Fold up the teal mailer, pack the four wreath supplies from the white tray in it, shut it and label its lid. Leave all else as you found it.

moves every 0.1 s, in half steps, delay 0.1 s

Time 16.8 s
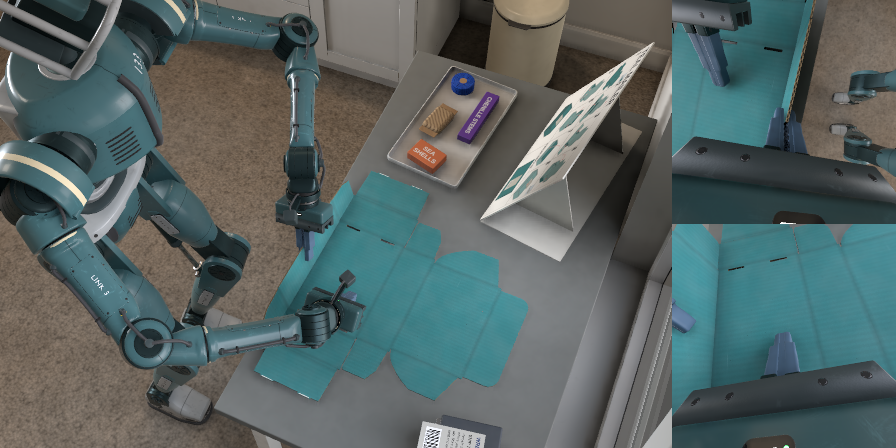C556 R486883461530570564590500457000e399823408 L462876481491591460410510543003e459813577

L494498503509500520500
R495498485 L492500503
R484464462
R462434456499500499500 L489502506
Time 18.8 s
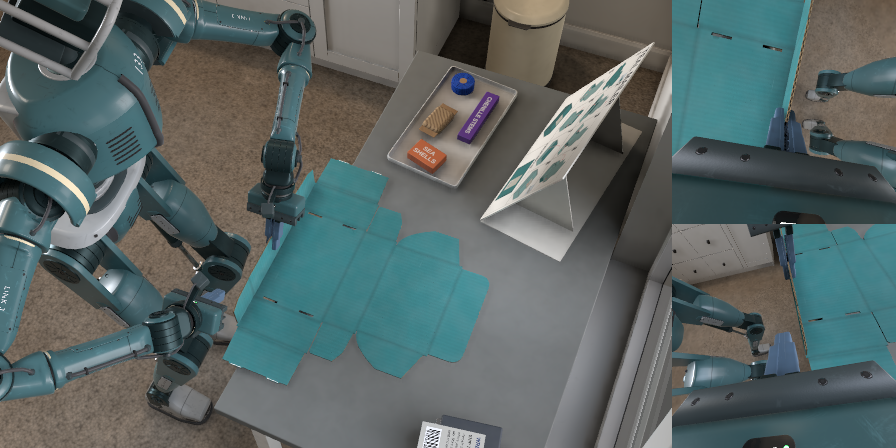C556 R421862453530565570592499461000e345796381 L444876488485591463408501539003e457815583

R510552510
R520574511503502500500
R538560501
R554534490
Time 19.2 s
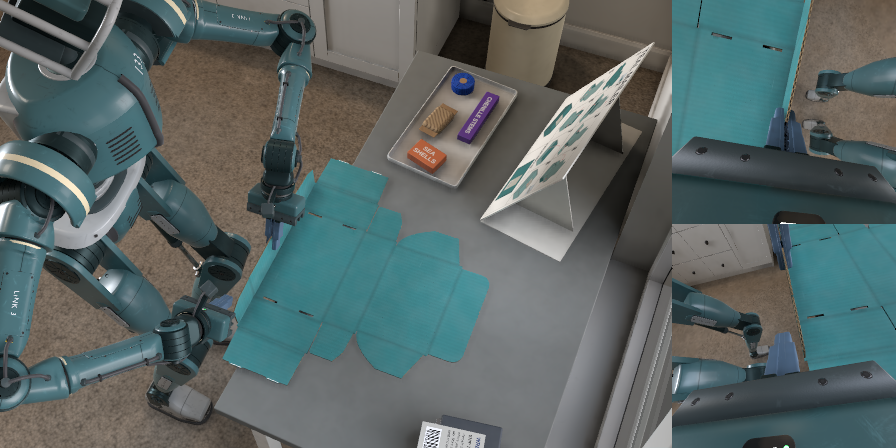C556 R428875454531564571592500460000e350805383 L444876488485592463408501539003e457815583

R566512489e550526509
R572504500e554524510
R568502521
R556500543
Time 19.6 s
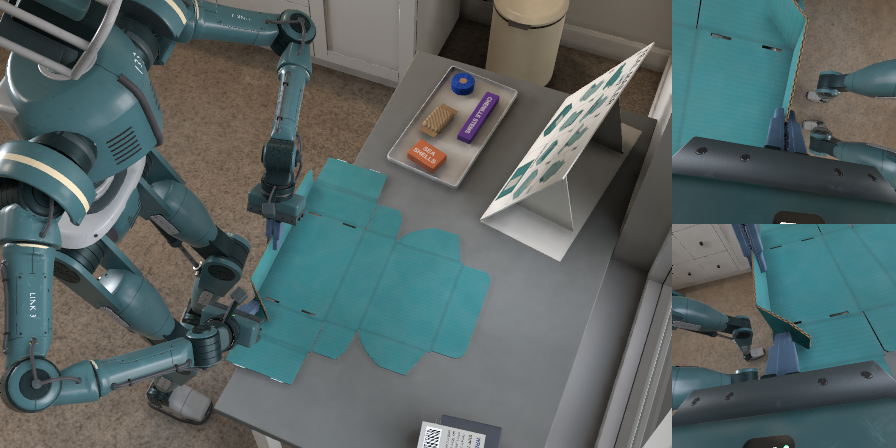C556 R440876455530564571592500461000e361812386 L444876488485591462407501538003e457815584

R538498559
R514498569
R487498571
R474498559
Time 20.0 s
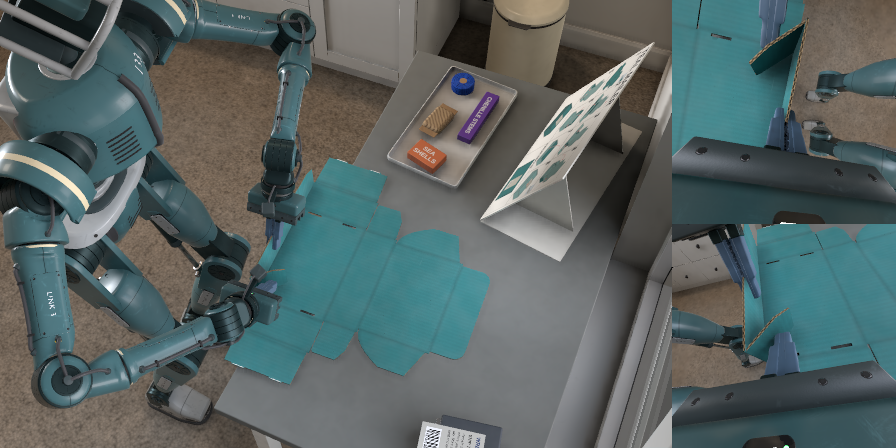C556 R443876470530564570592500461000e369816389 L444876488485591462408501539003e457815584

R482498530
R501498493
R524494449
R543484411
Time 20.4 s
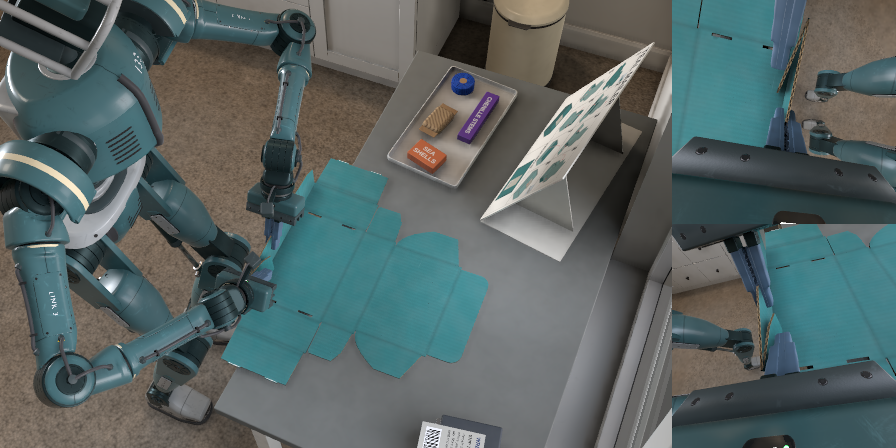C556 R444875468530564570592500460000e369815388 L444876488484591462408500539003e457815583

R549470400499496501500
R549466403496492502500
R556472404493486502500
R560480405492482503500
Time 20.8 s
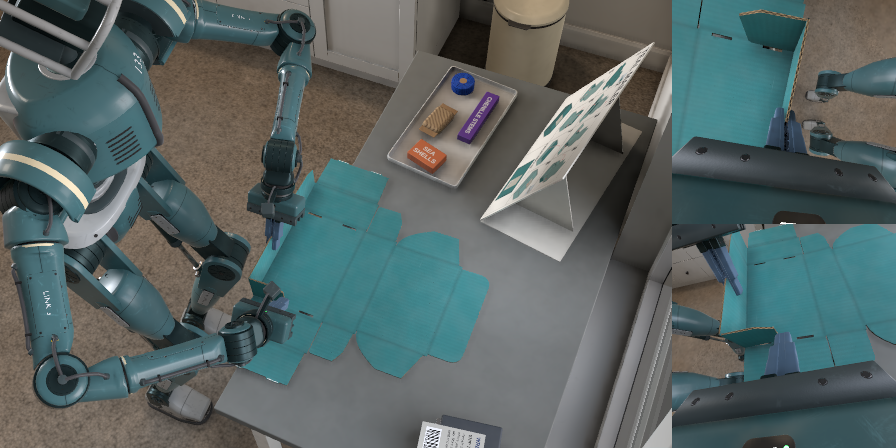C556 R455868446526566571594500466000e371812387 L444876488484591462408501539003e457815583

R562484404490480504500
R556490407492480503500
R546504414493482502500
R538516420496482502500
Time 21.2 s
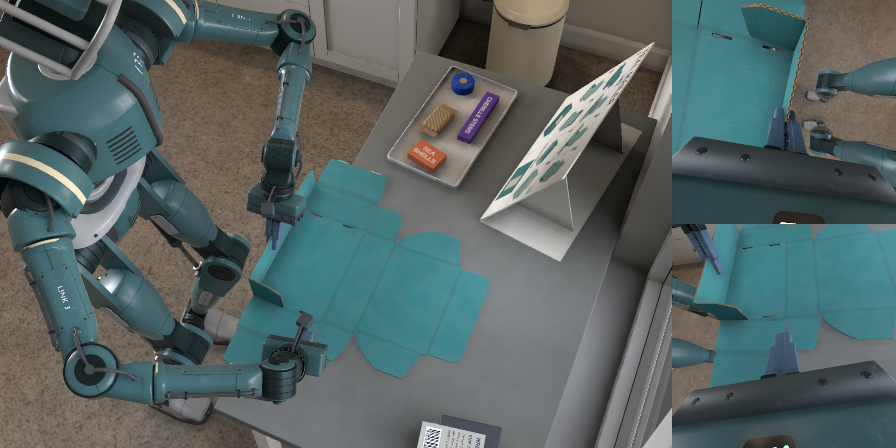C556 R467866426514570570598500480000e386811392 L444876488484591462408501539003e457815584

R524516446499488501500
R511508477
hold
hold
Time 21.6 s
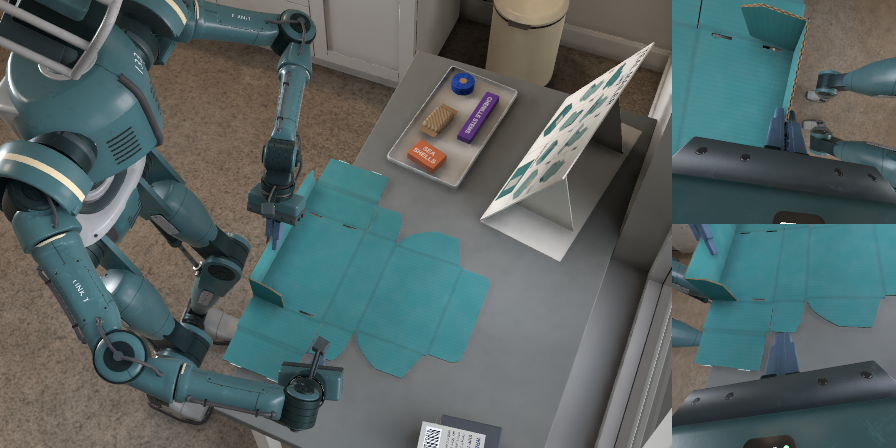C556 R471867419510570571599500486000e393811396 L444876488485591462408501539003e457815584

hold
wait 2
R497502500
hold
R500502500
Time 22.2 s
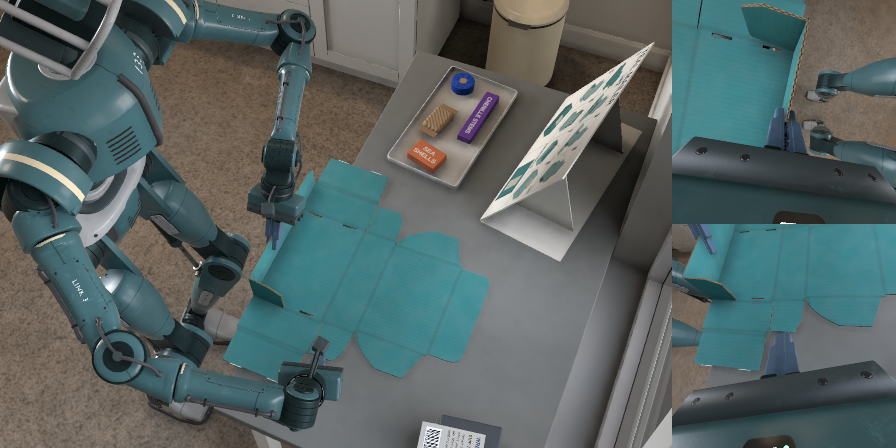C556 R470868419510570570599500485000e393811396 L444876488485591462408501539003e457815584

hold
hold
R501520501 L502492504494500503500
R503540500 L502484507487500507500
R503548503 L503480508483500509500
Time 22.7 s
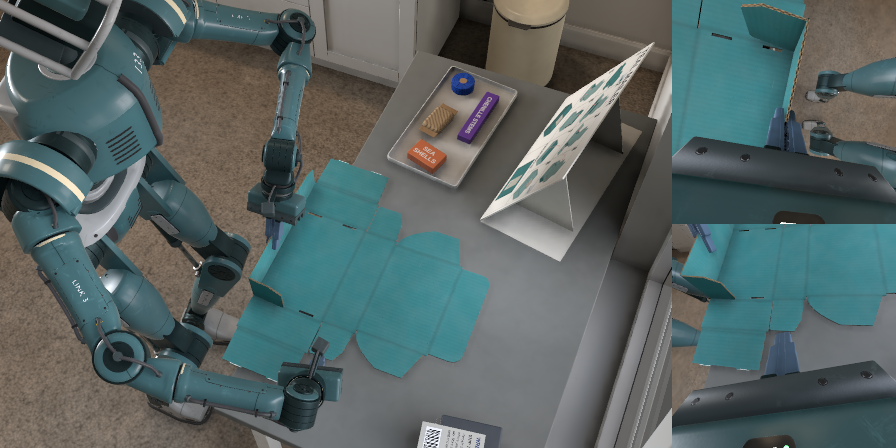C556 R471871419510570570599500485000e394813398 L444875489484590460408501539003e456814586

R504546504499498499500 L504480507483498509500
R506544520e517512519 L504480507483498509500
R509538539500500500500 L503482508485500507500
R511522549 L502490504489500506500
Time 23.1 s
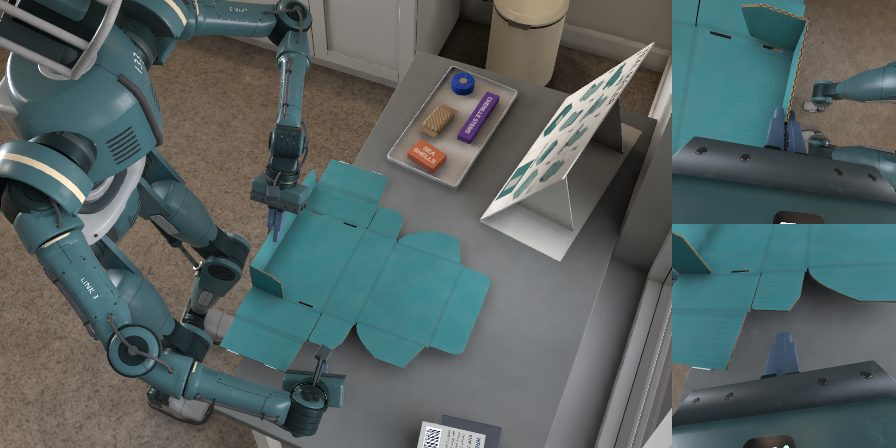C556 R472881424510571570599500486000e398816402 L445870491479583449408501539003e454814594

R511506549 L500496500
R506500531
hold
hold
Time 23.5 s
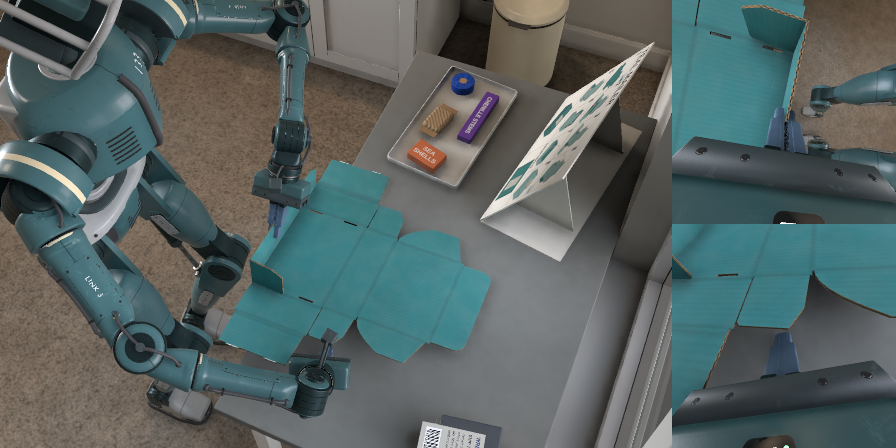C556 R474882430510571570599500486000e398818403 L445869491478582448408501539003e454814594

hold
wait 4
R500498500
hold
hold
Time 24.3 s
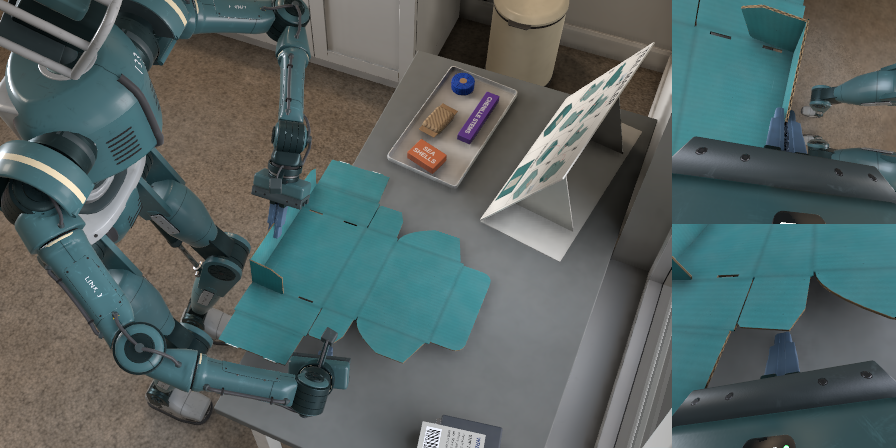C556 R474882430510571570599500486000e398817403 L445869491478582448408501539003e454814594

hold
R503474503
R503450508500502500500 L499502499500500503500
R509454522500512500500 L497510497506500500500
R515474536500522500500 L496516493511500497500
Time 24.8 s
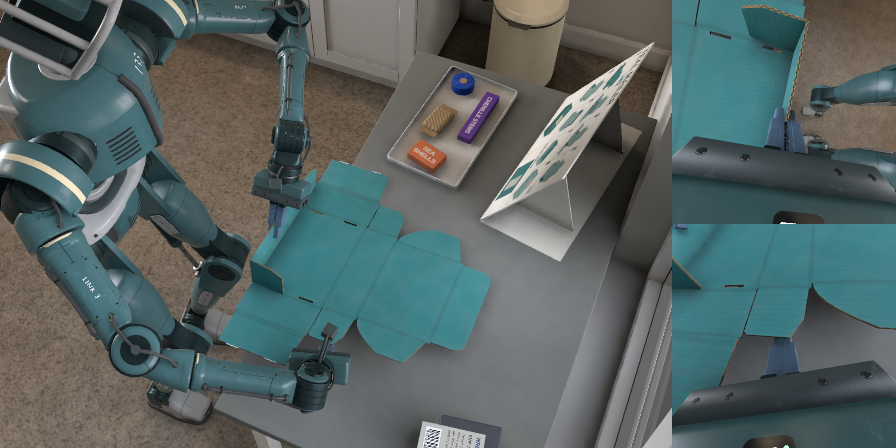C556 R475875433513571569598500482000e395815399 L445870491479584450408500539003e454814593

R519492546497532500500 L496518490513500495500
R522502549496538502500e481496485 L494520489513502495500
R522504552492526503500 L494520489513502495500
R524500553486508506500 L494518492513502495500
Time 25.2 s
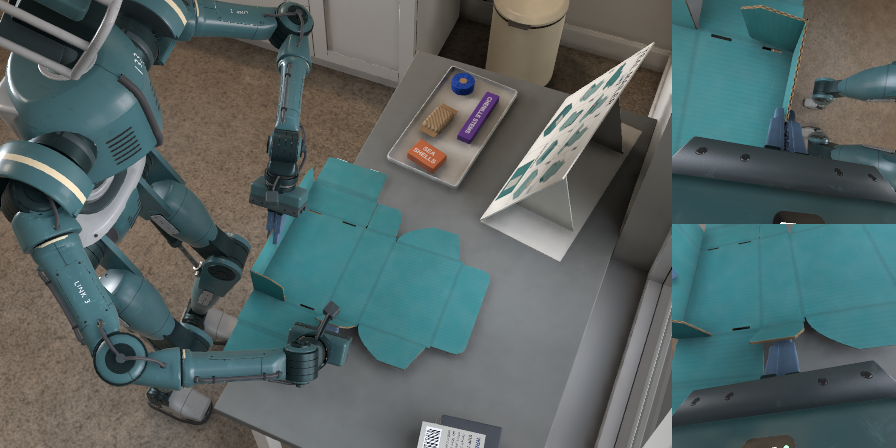C556 R479874443527574562592500460000e392814397 L444874489483589459407500538003e456815586

R522510552482500507500 L497510494508502497500
R519524546482500507500 L499504499
R516540538482500507500
R512546528482500507500
